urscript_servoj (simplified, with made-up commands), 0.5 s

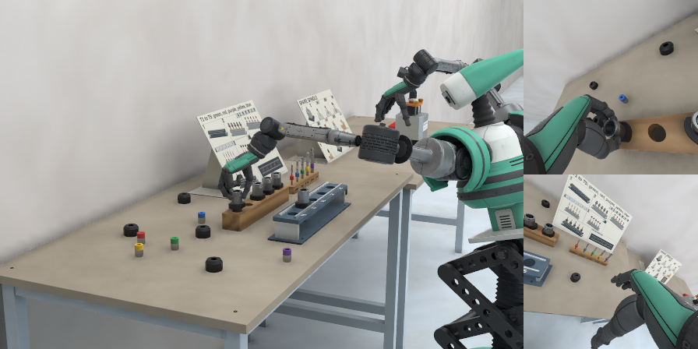R joints 148 22 -81 108 -85 99 -93, 431 33 1055, 0 0 -100, 100 0 0, 96, tips 15 -12 123, 21 106 124, 4 106 125, -13 107 122, -28 104 102. L joints 10 108 8 84 80 -63 48, 557 612 896, -1 1 -100, -70 -71 0, 23, tips 15 -27 124, 24 -66 126, 6 -65 124, -10 -40 63, -21 -39 56. Torso joints 104. Base. Camera -954 2040 1473, 68 -69 -24, -71 -70 0
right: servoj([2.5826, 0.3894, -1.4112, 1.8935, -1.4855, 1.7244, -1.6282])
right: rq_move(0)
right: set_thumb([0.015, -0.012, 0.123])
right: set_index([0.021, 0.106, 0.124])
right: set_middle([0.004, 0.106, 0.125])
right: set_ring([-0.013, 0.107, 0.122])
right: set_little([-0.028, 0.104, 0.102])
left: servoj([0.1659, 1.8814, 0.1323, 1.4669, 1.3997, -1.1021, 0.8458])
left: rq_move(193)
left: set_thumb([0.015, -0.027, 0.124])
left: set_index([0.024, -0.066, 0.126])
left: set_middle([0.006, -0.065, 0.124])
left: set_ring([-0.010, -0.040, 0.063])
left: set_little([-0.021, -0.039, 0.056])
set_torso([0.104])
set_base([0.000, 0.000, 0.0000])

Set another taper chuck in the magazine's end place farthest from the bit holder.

right: servoj([2.5840, 0.3909, -1.4095, 1.8942, -1.4844, 1.7255, -1.6287])
left: servoj([0.6371, 1.8597, -0.0995, 1.5955, 1.3859, -1.3170, 0.8035])
left: rq_move(233)
left: set_thumb([0.019, -0.056, 0.114])
left: set_index([0.022, -0.050, 0.120])
left: set_middle([0.006, -0.052, 0.119])
left: set_ring([-0.010, -0.040, 0.058])
left: set_little([-0.021, -0.040, 0.053])
